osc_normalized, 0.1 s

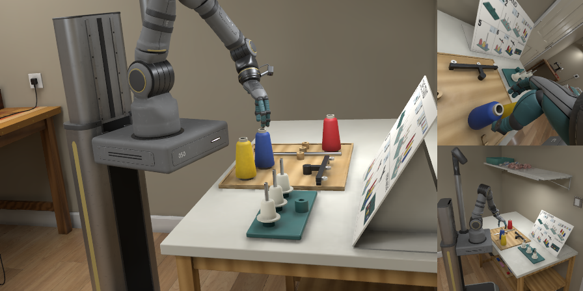R 294 183 909, 0 0 -100, 73 -69 0, 62, tips 12 2 104, 17 76 106, 4 77 106. Base. Camera 1057 -1073 1246, -57 78 -26, 82 57 -9

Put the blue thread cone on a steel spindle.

[0.000, 0.000, 0.000, 0.000, 0.000, 0.000, -0.54, 0.000, 0.000, 0.000, 0.000, 0.000, 0.000, 0.000, 0.000, 0.000, 0.000, 0.000, 0.000]
